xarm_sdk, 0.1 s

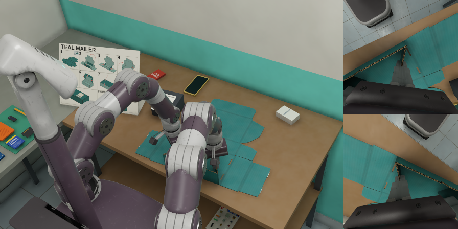R 514 -23 63, 6 1 -100, -66 75 -3, 2. L 499 147 59, 5 0 -100, 57 82 3, 2. Base. Camera -349 -567 1311, 56 47 -69, 56 -82 -11
right.set_servo_cartesian([513.7, -23.0, 63.1, -178.2, 2.7, -138.9])
right.set_gripper_position(18)
left.set_servo_cartesian([499.4, 147.2, 58.9, 178.1, 2.2, 145.2])
left.set_gripper_position(18)
base.move(0.0, 0.0, 0.0)

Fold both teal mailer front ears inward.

right.set_servo_cartesian([498.1, -13.2, 60.2, -177.8, 1.6, -119.8])
right.set_gripper_position(0)
left.set_servo_cartesian([486.5, 135.7, 58.8, 177.2, 1.7, 126.8])
left.set_gripper_position(0)
base.move(0.1, 0.0, 0.0)
